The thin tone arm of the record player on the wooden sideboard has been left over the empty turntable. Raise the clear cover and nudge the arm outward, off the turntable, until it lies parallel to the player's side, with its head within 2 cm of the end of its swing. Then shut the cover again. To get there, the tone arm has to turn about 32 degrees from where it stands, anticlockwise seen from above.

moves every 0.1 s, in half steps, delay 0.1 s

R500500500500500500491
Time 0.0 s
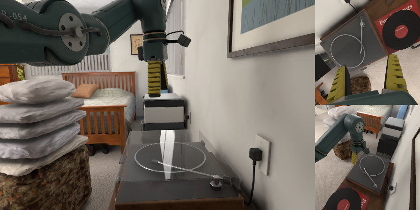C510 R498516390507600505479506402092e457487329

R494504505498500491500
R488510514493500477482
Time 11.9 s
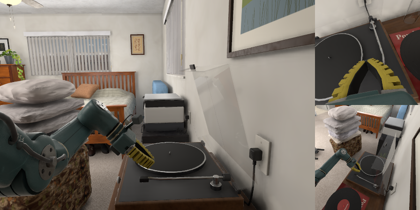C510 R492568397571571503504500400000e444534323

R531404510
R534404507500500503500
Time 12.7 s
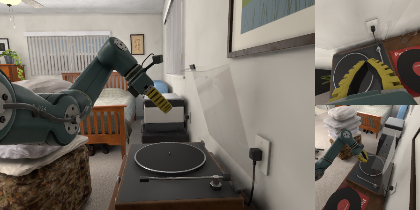C510 R507525401567574503504501400000e450519338

R536404507
R538404506500500503500
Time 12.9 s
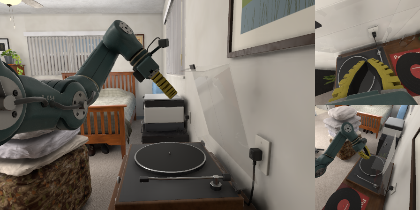C510 R511514402566575503504501400000e452513343

R539404505498500504500
R545408502
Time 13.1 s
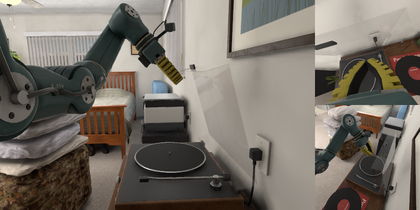C510 R515503402565576503504500400000e455505348

R559420503500500503500
R575436502
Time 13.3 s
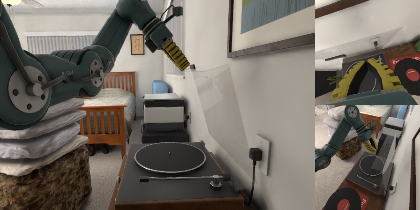C510 R521494402564577502504500400000e459498352

R589458503
R595482503
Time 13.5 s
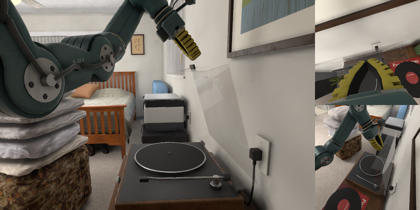C510 R531489403564577502504500400000e465492354

R586514503
R569540502
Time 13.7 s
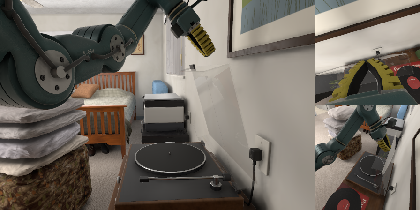C510 R541489403563577502504500400000e470490354

R542552502
R521546502
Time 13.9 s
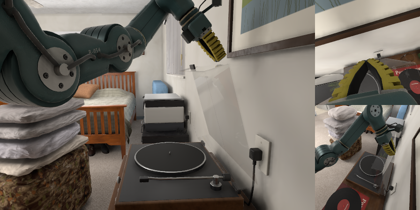C510 R546495403564577502504500400000e472491353

R507530502
hold
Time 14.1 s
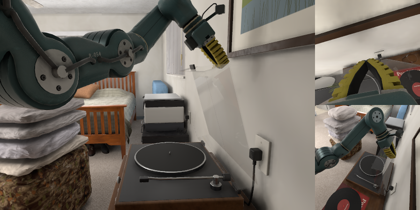C510 R547498403564577502504500400000e472493353

R499502501
hold
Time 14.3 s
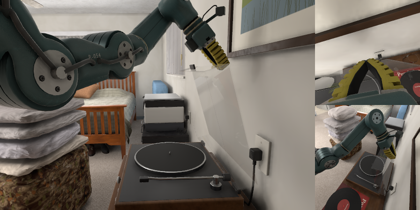C510 R547499403564577502504500400000e472494353

hold
hold
R479504498
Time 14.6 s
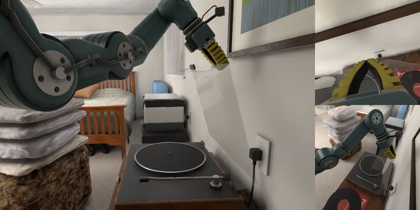C510 R547499403564577503504500400000e472494353

R455508498
R431516498
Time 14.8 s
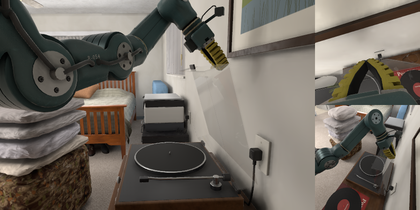C510 R544499403564577503504500400000e470496352

R417522497500500497500
R408530497
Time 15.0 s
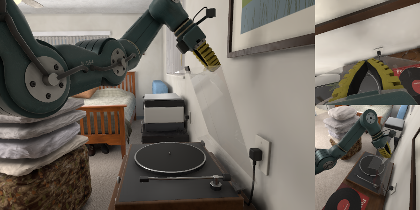C510 R536501403564576503504500400000e465500350

R407536498500500497500
R407542498500502497500
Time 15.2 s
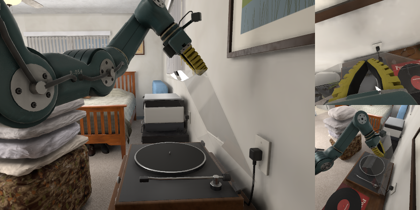C510 R526504403566575503504501400000e459505348

R408548497499502499500
R414554497499500499500
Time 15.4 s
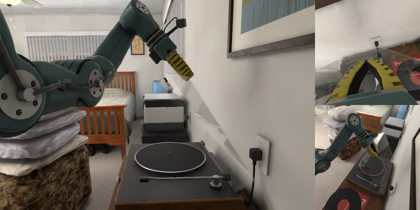C510 R516509402567575503504501400000e454510345

R417558497500500497500
R421564499500500497500
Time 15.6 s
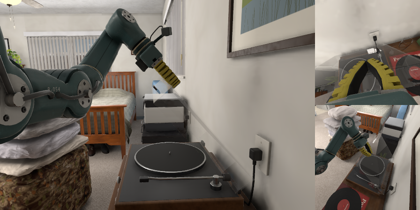C510 R507514402567574503504500400000e449514341

R425570498500500497500
R431574498500502497500
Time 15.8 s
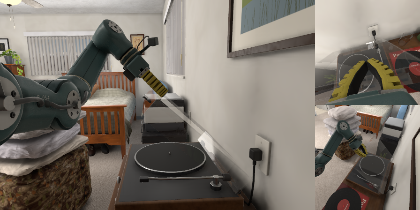C510 R498522402568573503504501400000e445519337

R436578498500502497500
R442582499500500497500
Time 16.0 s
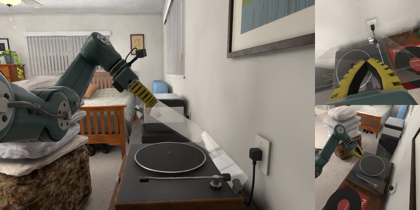C510 R490530401570572503503501400000e442523334

R448586499
R455588498499500499500
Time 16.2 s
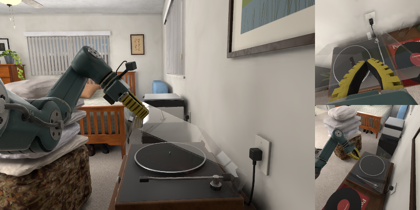C510 R484539401571571503504501400000e441526330

R460590498499500496500
R468588497
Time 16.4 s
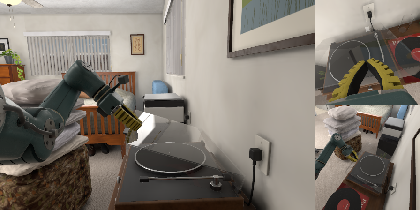C510 R479549401571570503503500400000e439529328

R475580499
R483564499501500499500
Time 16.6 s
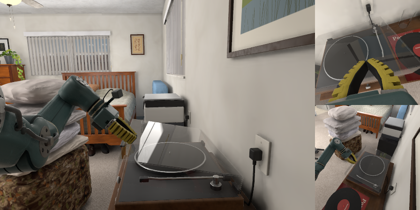C510 R476558401572569502503500400000e438531327

R489550499
R493538501500498500500
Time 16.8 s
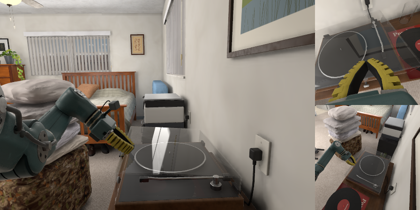C510 R474565401573568503503501400000e438532326

R494532500
R496524501
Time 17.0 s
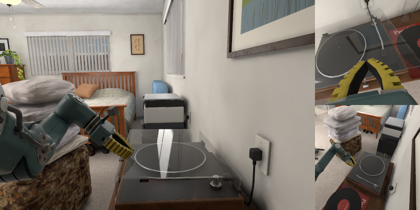C510 R474568401573568503504501400000e438532326

R497512500499500501500
hold
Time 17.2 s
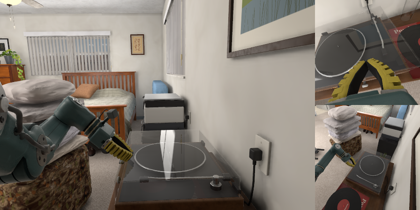C510 R474568401574568503504501400000e438532326

hold
R486486499499500501510
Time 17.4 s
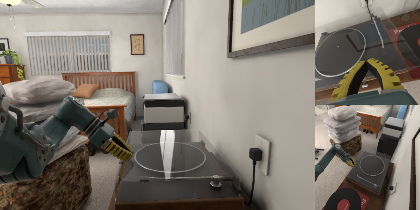C510 R474568401574568503503500400000e438532326

R472460499500500500540
R448442496500500497540
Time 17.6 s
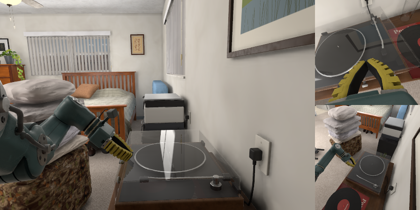C510 R472566400573568502503500400006e437532326

R431444495500500497540
R421456493500500497540
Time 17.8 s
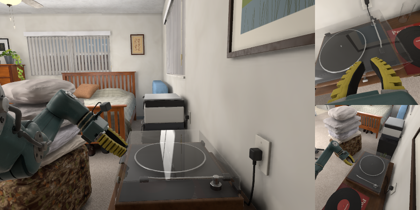C510 R465560400574567503504500400031e434530327

R425466495500500497540
R439476496499500499540
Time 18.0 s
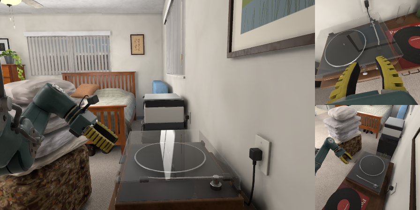C510 R456556399575566503504500400058e431529328

R456482496
R476490497
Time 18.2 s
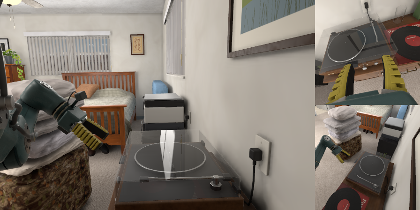C510 R450553399575566503504500400086e429528328

hold
hold
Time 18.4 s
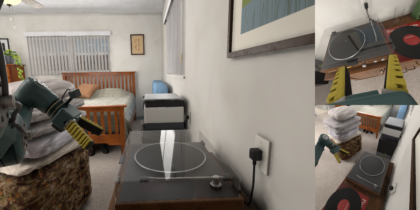C510 R448552399575566503504500400092e429528329

hold
hold
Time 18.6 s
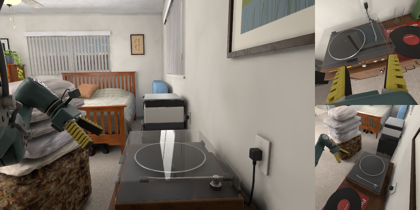C510 R448552399575566503504500400092e429528329

hold
hold
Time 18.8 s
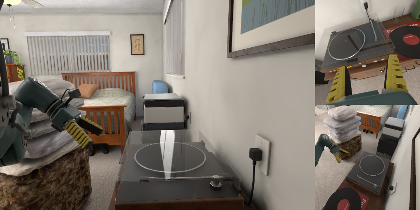C510 R448552399575566503504500400092e429528329

hold
hold
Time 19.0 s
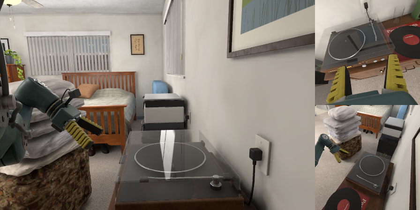C510 R448552399575566503504500400092e429528329

hold
hold
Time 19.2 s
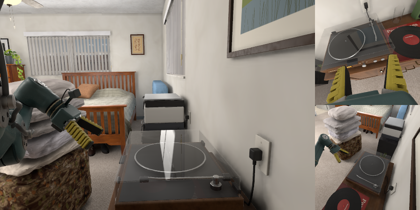C510 R448552399575566503504500400092e429528329

done
